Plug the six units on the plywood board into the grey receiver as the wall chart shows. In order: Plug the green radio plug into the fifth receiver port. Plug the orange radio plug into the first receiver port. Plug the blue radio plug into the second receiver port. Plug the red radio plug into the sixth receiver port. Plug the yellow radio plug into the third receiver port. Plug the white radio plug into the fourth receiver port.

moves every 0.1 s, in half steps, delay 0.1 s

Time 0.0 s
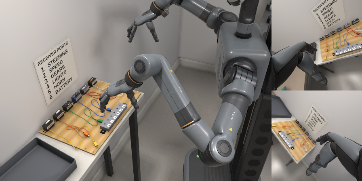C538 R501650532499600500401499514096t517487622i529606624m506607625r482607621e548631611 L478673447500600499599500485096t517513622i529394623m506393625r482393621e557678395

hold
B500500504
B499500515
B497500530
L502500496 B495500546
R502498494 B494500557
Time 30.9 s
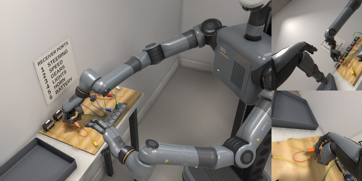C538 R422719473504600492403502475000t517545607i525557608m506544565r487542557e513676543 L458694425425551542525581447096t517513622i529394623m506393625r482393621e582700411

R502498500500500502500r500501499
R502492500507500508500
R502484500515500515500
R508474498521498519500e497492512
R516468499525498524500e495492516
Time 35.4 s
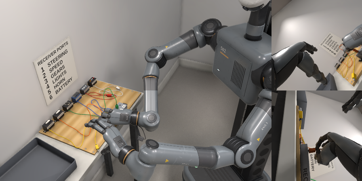C538 R454715477424530558437443447000t517547606i525556608m506545564r486543556e516685547 L458694425425551542525581447096t517513622i529394623m506393625r482393621e582700411

R500524502
R500522502
R500516502
R500506500
R500498498
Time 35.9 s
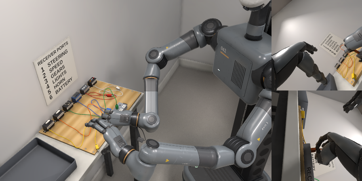C538 R454716477424530558437442448000t517548606i525557608m506545564r486543556e517686547 L458693425425551542525581447096t517513622i529394623m506393625r482393621e582700411

R500496498e496492500
Re496492498
R500498500t502503499
Rt501501500i500498500
Ri500499500m500500502r500500502
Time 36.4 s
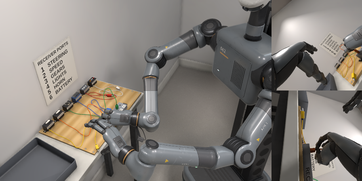C538 R454716476424530558437443447000t517547606i525555608m506545564r486543556e516685547 L458694425425551542525581447096t517513622i529394623m506393625r482393621e582700411

Rr500499503
Rm500499503
hold
Rt501498500i500501500m500499503r500499502
Rt500490501i500503500m500500506r500499505
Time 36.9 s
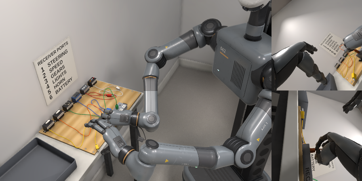C538 R454716476424530558437443447000t517546607i525556608m506544567r487542559e516685547 L458694425425551542525581447096t517513622i529394623m506393625r482393621e582700411

Rt501486501i501505501m500500506r500499506
Rt501486501i501505501m500500506r500500506
Ri500504501r500500503
Rt500496500i500502500r500500502
Rt500499500
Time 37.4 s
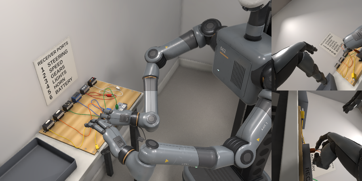C538 R454716476424530558437443447005t517531608i525562609m506544575r487541567e516685547 L458694425425551542525581447096t517513622i529394623m506393625r482393621e582700411

hold
R502496498t500501500i500499500
R504494496
R513490491
R521484485
R521476485497498492500
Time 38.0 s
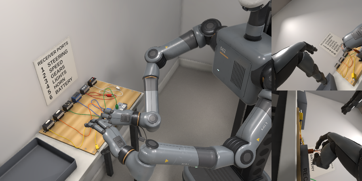C538 R456714474424530558437443447004t517532608i525561609m506544575r487541567e516684546 L458694425425551542525581447096t517513622i529394623m506393625r482393621e582700411

R515468491491496483500
R506456500487494477500
R501444510488492471500
R488436525486490469500e486462561
R475436541486490469500e489458573
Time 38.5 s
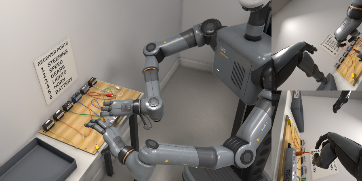C538 R457702475430552549429453448004t517532608i525561609m506544575r487541567e513678555 L458694425425551542525581447096t517513622i529394623m506393625r482393621e582700411

R465446552486490469500e497464578
R456458559484492469500e503466578
R450472565484492469500
R448484567486490469500
R448500567486490469500
